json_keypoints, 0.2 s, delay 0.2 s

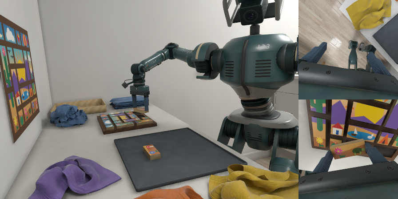R 216 -522 79, 0 1 -100, -9 -100 -1, 86. L 394 283 295, 0 0 -100, 0 -100 0, 110. Base. Camera 1042 314 338, -72 -67 -18, -67 74 -6
{"right": {"points": [215.3, -523.1, 198.6, 220.1, -469.5, 79.0, 211.1, -575.1, 78.2]}, "left": {"points": [393.5, 282.6, 415.3, 393.6, 217.5, 295.3, 393.5, 347.5, 295.2]}, "base": [0.0, 0.0, 0.000]}

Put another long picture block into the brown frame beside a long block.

{"right": {"points": [193.6, -543.6, 192.9, 213.6, -496.3, 73.3, 175.4, -589.9, 72.6]}, "left": {"points": [393.5, 282.4, 415.3, 393.6, 217.4, 295.3, 393.4, 347.4, 295.3]}, "base": [-0.2, 0.0, 0.000]}
